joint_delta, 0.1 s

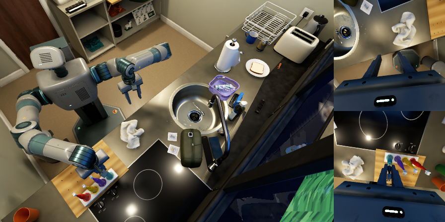R joints 121 0 -103 42 -60 105 -152, 703 -11 1125, 0 0 -100, 25 -97 0, 14. L joints 133 59 -88 121 126 -108 73, 407 310 1118, 9 1 -100, 8 -100 0, 60. Torso joints 556. Base. Camera 996 143 2065, -39 27 -88, 51 86 4

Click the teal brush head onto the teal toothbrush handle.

R500501500501500500500486 B500500500
